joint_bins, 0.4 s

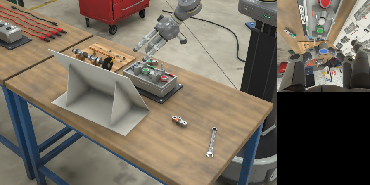R joints 5 36 0 113 -89 29 43, 656 -168 1005, 37 -45 -81, 90 37 21, 27, tips 0 -26 175, 30 95 176, 0 24 177, -30 95 176. Torso joints 869. Base. Camera 1604 943 1803, -50 -64 -58, -78 62 -1

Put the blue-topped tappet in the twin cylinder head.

172 159 155 70 208 164 14 20 128 128 128 128 128 128 128 128 128 128 128 128 128 128 128 128
